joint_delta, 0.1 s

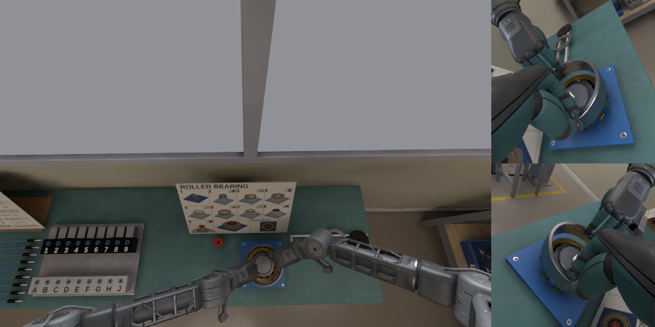R joints 17 49 -83 98 75 -35 -78, 178 -136 88, 0 0 -100, -36 93 0, 2, tips 15 38 125, 20 55 125, 3 55 126, -12 59 122. L joints -3 33 -77 101 -6 -32 15, 130 -6 91, 1 1 -100, -36 93 0, 2, tips 15 -36 124, 21 -53 126, 5 -54 125, -12 -58 121. Torso joints 722. Base. Head 0 69. Camera 216 0 1000, 36 0 -93, 0 -100 0

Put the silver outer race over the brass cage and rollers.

R496491500481510506484498t502523491i500488495m501491496r501495498 L497492502481495511501498t502480492i499515494m500506497r500503499 B500500500
